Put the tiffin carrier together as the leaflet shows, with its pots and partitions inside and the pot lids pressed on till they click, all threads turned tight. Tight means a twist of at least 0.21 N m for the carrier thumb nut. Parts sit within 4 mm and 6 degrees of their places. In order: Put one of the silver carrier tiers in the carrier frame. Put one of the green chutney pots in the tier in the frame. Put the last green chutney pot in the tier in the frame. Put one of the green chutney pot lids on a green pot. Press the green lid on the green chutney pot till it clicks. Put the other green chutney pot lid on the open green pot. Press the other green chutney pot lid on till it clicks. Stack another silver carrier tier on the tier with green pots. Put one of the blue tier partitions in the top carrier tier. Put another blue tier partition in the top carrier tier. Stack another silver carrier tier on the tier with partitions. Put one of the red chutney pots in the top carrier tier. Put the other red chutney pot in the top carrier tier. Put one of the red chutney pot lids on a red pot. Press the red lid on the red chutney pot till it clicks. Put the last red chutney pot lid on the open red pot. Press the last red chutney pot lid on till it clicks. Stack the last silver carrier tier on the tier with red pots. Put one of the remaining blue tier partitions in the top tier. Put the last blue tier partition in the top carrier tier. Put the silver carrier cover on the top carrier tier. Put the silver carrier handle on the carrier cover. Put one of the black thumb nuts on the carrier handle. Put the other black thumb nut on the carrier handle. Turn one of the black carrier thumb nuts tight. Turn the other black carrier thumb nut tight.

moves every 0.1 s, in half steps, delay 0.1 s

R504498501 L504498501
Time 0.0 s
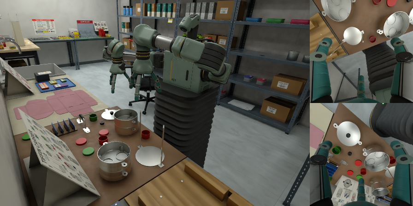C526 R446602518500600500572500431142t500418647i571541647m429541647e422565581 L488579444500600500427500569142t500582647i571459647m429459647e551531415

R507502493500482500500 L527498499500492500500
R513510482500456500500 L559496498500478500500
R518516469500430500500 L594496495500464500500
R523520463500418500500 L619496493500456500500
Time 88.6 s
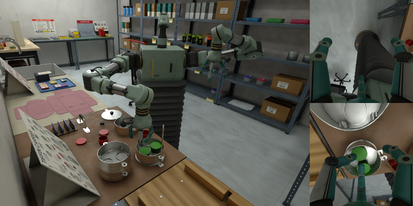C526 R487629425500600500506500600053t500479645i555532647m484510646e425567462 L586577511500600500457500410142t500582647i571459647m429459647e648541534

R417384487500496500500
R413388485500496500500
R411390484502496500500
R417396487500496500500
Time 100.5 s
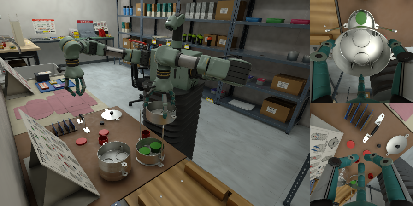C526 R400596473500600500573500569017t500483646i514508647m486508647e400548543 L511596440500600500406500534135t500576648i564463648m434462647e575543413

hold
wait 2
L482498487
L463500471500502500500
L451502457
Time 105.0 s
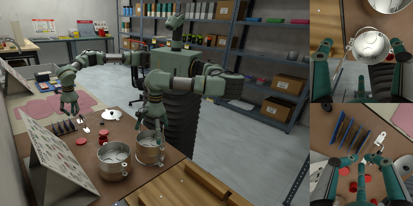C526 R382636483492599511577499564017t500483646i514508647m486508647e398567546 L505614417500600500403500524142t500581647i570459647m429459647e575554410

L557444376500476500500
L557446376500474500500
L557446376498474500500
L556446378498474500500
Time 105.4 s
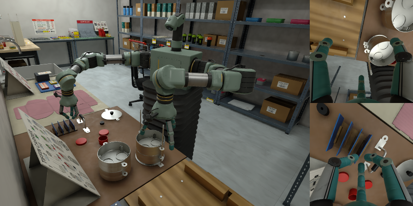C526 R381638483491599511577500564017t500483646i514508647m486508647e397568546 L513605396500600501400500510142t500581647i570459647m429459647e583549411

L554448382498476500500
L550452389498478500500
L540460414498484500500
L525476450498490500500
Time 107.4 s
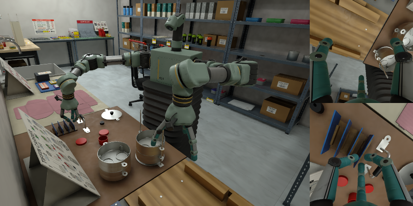C526 R381646484491599511578500563017t500483646i514508647m486508647e398573546 L522596375500600500400500495142t500581647i570459647m429459647e583544413

R502522502
hold
hold
hold
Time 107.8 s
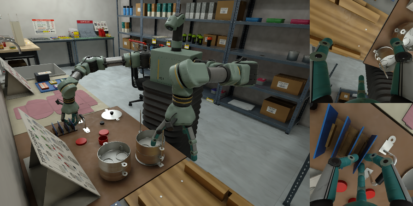C526 R381650484491599511578500563017t500483646i514508647m486508647e398575545 L522596375500600500400500495142t500581647i570459647m429459647e583544413

R502496502
hold
Rt500505500i495497500m504498500
hold
Rt500505500i495497499m504498500
Rt500505500i494497499m505498500
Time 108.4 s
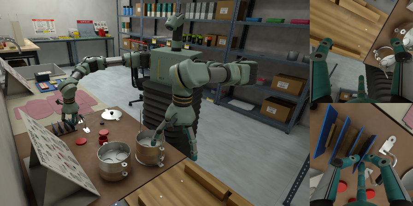C526 R381650484491599511578500563009t500488647i510506647m489506647e398575546 L522596375500600500400500495142t500581647i570459647m429459647e583544413

Rt500505500i495497500m505498500
Rt500499500i500499500m505497500
Ri501500499m505496499
Rt500505498i494496497m504497498
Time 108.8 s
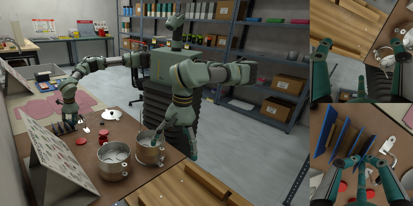C526 R381650484491599511578500563005t500488647i509505647m493505647e398575546 L523596375500600500400500495142t500581647i570459647m429459647e583544413

Rt500512495i487492493m510493493
Rt500518492i481489488m516490488
R502484502t500517491i481488487m518488486
R502460502i481488487m517489487
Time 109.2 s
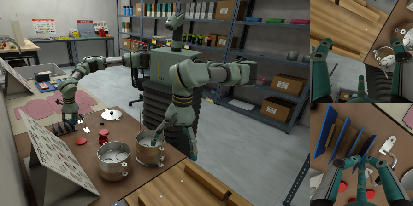C526 R381650484491599511578500563000t500491647i506504646m494504646e398575546 L522596375500600500400500495142t500581647i570459647m429459647e583544413

R504426501498492500500
R506392499498480498500
R519370495499470496500
R537362486499462496500
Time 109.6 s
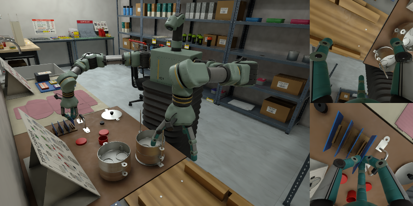C526 R381636483491599509572500569000t500491647i505504646m494504646e397567548 L522596375500600500400500495142t500581647i570459647m429459647e583544413

R563374475499460496500
R588392463500458498500
R610416453500460498500
R623436447500460498500
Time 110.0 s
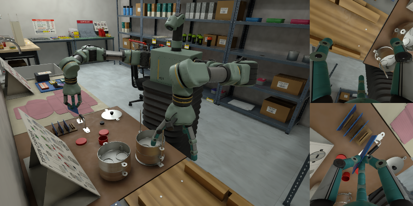C526 R393617478490599507554500584000t500491647i505504646m494504646e398556545 L522596375500600500400500495142t500581647i570459647m429459647e583544413

R630450444498460498500
R634458445498458498500
R634460443498458498500
R634460443498458498500
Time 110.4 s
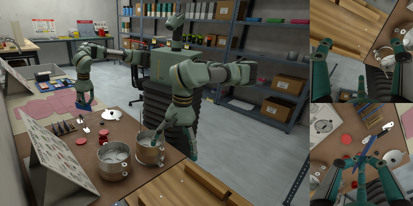C526 R414610468490599504534500594000t500491647i505504646m494504646e402551535 L523597375500600500400500495142t500581647i570459647m429459647e583544413

R634462443500460498500
R634460443500460498500
R634460445498460500500
R634460445498458500500
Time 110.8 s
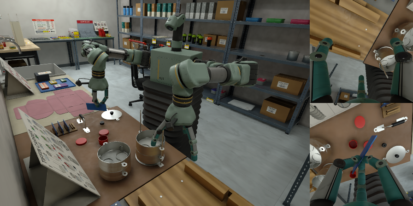C526 R436604458490599502511499599000t500491647i505504646m494504646e410546520 L523597375500600500400500495142t500581647i570459647m429459647e583544413

R634460445498458500500
R632460444498458500500
R632460444498460500500e581478413
R632460444498460500500e588478414
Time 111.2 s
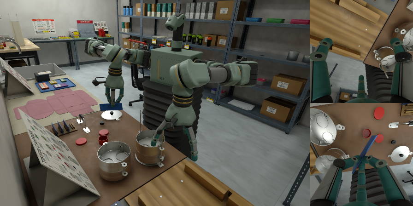C526 R458598449490599498488500599000t500491647i505504646m494504646e421541506 L523597375500600500400500495142t500581647i570459647m429459647e583544413

R632460444500460502500e598478416
R632460444498458502500
R632462444498458502500
R632462444498458502500
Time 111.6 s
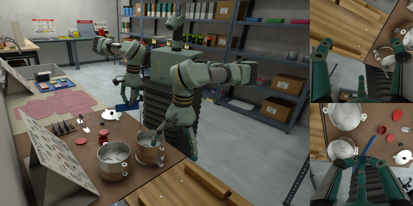C526 R479592439489599496465500594000t500491647i505504646m494504646e438537493 L523597375500600500400500495142t500581647i570459647m429459647e583544413

R632468444498460502500
R634482445498460502500
R616516452498462502500
R586564465500468502500
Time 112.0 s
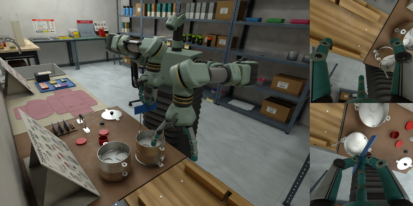C526 R501588429489599493445500583000t500491647i505504646m494504646e458534484 L523597375500600500400500495142t500581647i570459647m429459647e582544413

R550606481500476502500
R521634494
R506638501e492602476
R499632506e489598482
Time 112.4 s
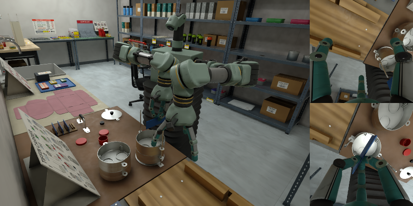C526 R507608426489599492436499577000t500491647i505504646m494504646e461546479 L523597375500600500400500495142t500581647i570459647m429459647e582544413

R499602506e492584486
R501562504e497550493
R501524504
hold
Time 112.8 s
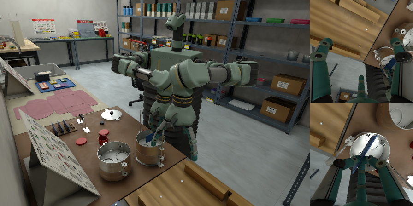C526 R507621426489599492436500577000t500491647i505504646m494504646e460556477 L523596375500600500400500495142t500581647i570459647m429459647e583544413

hold
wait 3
R497496504
hold
hold
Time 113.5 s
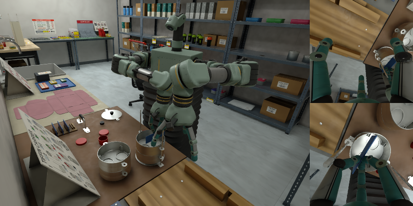C526 R507621426489599492437500577000t500491647i505504646m494504646e460556477 L523597375500600500400500495142t500581647i570459647m429459647e582544413

hold
R499500504500500498500
R501506504503502496500
R503514505
R503522505503502496500
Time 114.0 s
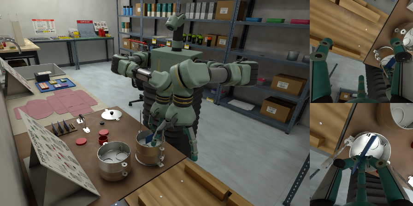C526 R507622426491599493437500578000t500491647i505504646m494504646e460557477 L523597375500600500400500495142t500581647i570459647m429459647e582544413

R503530505
R501534504
R499536504
R501534504
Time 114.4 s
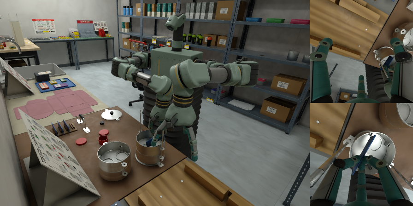C526 R507627426491599493437500578000t500491647i506504647m495504646e460560477 L523597375500600500400500495142t500581647i570459647m429459647e582544413

R501524506
hold
hold
hold
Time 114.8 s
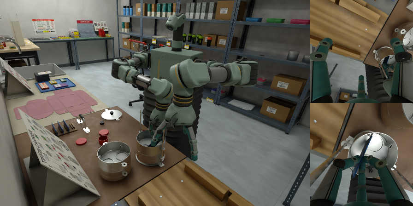C526 R507630427492599493437500578000t500491647i506504647m495505646e460562477 L523596375500600500400500495142t500581647i570459647m429459647e582544413

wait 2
R499486504
R499468504
R499450504
R499444504
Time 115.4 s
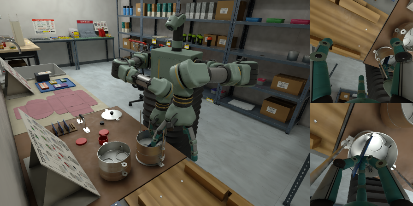C526 R507628426492599493437500578000t500491647i505504646m495504646e460560477 L523597374500600500400500495142t500581647i570459647m429459647e582544413

R497456504497498504500
R497474504495498505500
R495490503
R497496504
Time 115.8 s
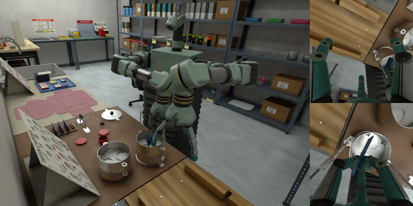C526 R507621427490599492437500577000t500491647i505504646m495504646e460555477 L523596375500600500400500495142t500581647i570459647m429459647e582544413

hold
hold
hold
R493466505
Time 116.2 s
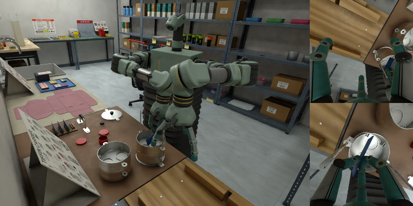C526 R507621426489599491437500577000t500491647i505504646m495504646e460555477 L523597375500600500400500495142t500581647i570459647m429459647e582544413

R481436505
R448420507500504500500
R415430511502510500500
R384458512504524503500e431480532
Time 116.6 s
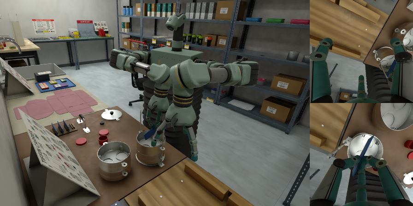C526 R501611427489599492438500578000t500491647i505504646m495504646e455548480 L523597375500600500400500495142t500581647i570459647m429459647e582544413

R370486513506534503500
R365510515505542505500
R367524519507546505500
R369528525505548507500
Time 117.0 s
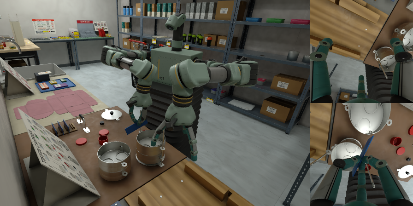C526 R479611429486599497456496590000t500491647i505504646m495504646e443548486 L522597375500600500400500495142t500581647i570459647m429459647e582544413

R372528532505548507500
R373528542504546509500
R375528551504546509500
R380530560504546511500
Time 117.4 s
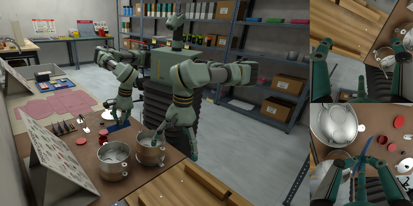C526 R458616435482598504481492598000t500491647i505504646m495504646e432550492 L523597375500600500400500495142t500581647i570459647m429459647e583544413

R384530567504546511500
R388530571504546513500
R387528573502546513500e439524556
R389528576502544513500
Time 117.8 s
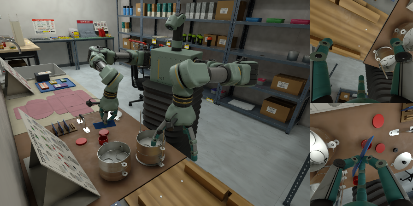C526 R439621445478597511508490599000t500491647i505504646m495504646e422552502 L523597375500600500400500495142t500581647i570459647m429459647e583544413

R387528575501544514500
R389528576501544514500
R389530576501544516500
R389530576501544516500
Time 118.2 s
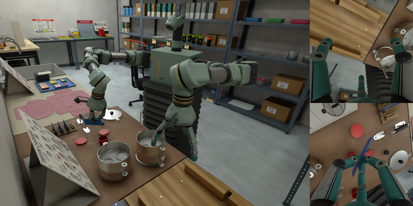C526 R421626457474595518533491594000t500491647i505504646m495504646e413555512 L523596375500600500400500495142t500581647i570459647m429459647e583544413

R389530576501544516500
R389528574499544518500
R389530576499544518500
R389528574498544520500
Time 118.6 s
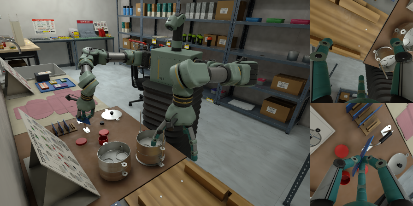C526 R403631469470592525556495583000t500491647i505504646m495504646e406558522 L523596375500600500400500495142t500581647i570459647m429459647e583544413

R389530574498542520500
R396526571498540520500
R407526565496534520500
R437516546498524514500
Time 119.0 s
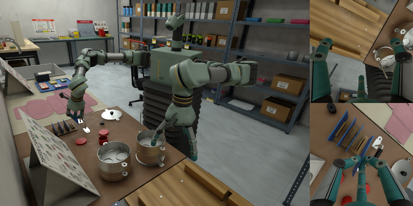C526 R385636481467589531573503568000t500491647i505504646m495504646e402561530 L523596375500600500400500495142t500581647i570459647m429459647e583544413

hold
R490500508
hold
hold
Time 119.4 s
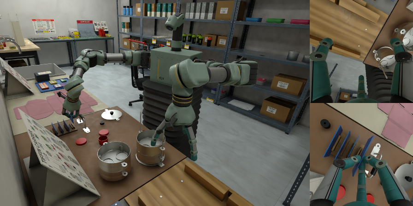C526 R381637484466588533577506564000t500491647i505504646m495504646e402562532 L523596375500600500400500495142t500581647i570459647m429459647e583544413

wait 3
R504498503
R506498501
hold
hold
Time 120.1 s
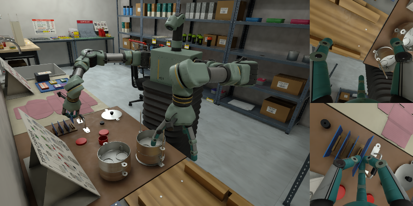C526 R381638484466588533577506564000t500491647i505504646m495504646e402562532 L523596375500600500400500495142t500581647i570459647m429459647e583544413

R502496502
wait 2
R502516502
R502536502498500498500
R502552502
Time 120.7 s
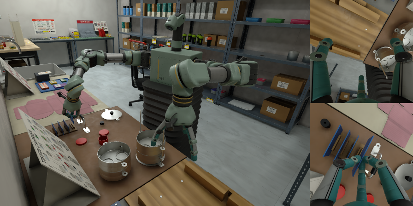C526 R381639484466588533577506564000t500491647i505504646m495504646e402564531 L523596375500600500400500495142t500581647i570459647m429459647e583544413

R500556502
R500550502
R502540502
R502524502
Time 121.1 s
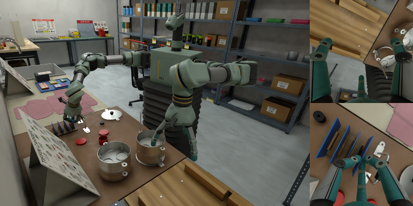C526 R381648484467589532577505564000t500491647i505504646m495504646e402569531 L522597375500600500400500495142t500581647i570459647m429459647e583544413

hold
hold
hold
R502496502t500512493i486491490m513492491
R502494502t500504498i495497497m505497497
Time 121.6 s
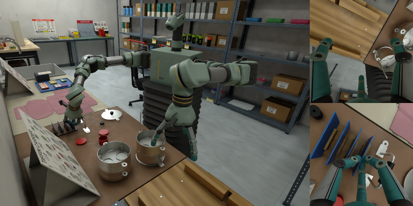C526 R381650484467589532577506564000t500491647i505504646m495505646e402571530 L523596375500600500400500495142t500581647i570459647m429459647e583544413

Rt500499500i501500500m499500500
Rt500498500i502501500m498501500
Rt500497500i503501500m497501500
R502494502t500497499i503502499m497502499
